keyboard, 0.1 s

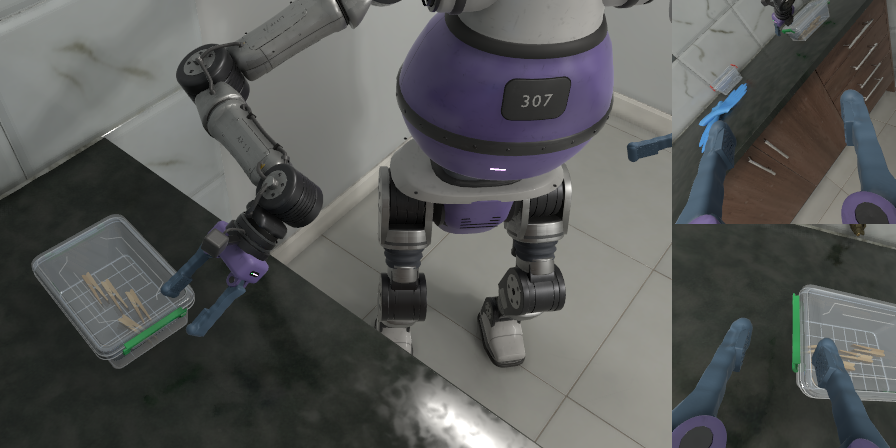R -203 754 528, -68 57 -45, -58 -6 81, 60. L 462 647 695, -92 25 -30, -21 32 92, 100. Camera 872, 0 74 67, 100 0 0

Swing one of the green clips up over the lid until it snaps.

R> a13 f1 w6 i1 q2 j1
